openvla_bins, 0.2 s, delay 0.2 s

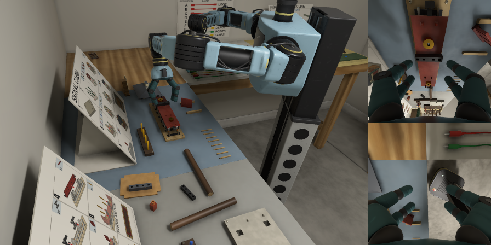R 48 -257 1213, -5 82 58, 94 -16 30, 57, tips 19 -37 119, 19 36 119, -19 36 119, -19 -36 119. L -79 -93 1000, 8 96 26, 94 -16 30, 64, tips 18 40 131, 19 -40 131, -19 -40 131, -19 40 131. Base. Camera 588, 4 -82 -58

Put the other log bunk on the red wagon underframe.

128 128 127 128 128 128 129 128 128 128 128 128 128 128 128 128 128 128 128 128 124 125 149 125 134 145 128 128 128 128 128 128 128 128 128 128 128 128 128 128 128
